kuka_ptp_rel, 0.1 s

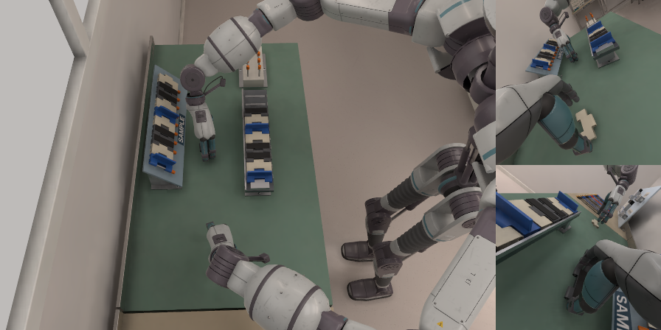R joints 92 37 -108 64 135 -58 -90, 750 -201 20, -1 0 -100, -13 99 0, 76, tips 21 11 153, 30 107 155, 6 107 154. L joints 78 53 -83 90 102 -49 -47, 693 219 63, 1 0 -100, -31 95 0, 94, tips 21 -1 153, 30 -115 155, 5 -115 154. Torso joints 547. Base. Camera 649 669 1282, -3 -53 -85, -100 3 1

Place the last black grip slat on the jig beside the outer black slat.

R: PTP_REL {A1 0.08, A2 0.03, A3 0.01, A4 0.07, A5 -0.02, A6 -0.04, A7 0.08}
R: GRIP(60.7)
R: SET_thumb({thumb_x 0.1, thumb_y -3.2, thumb_z 0.5})
R: SET_index({index_x 0.0, index_y 2.4, index_z 0.5})
R: SET_middle({middle_x 0.1, middle_y 1.4, middle_z 0.1})
L: GRIP(94.1)
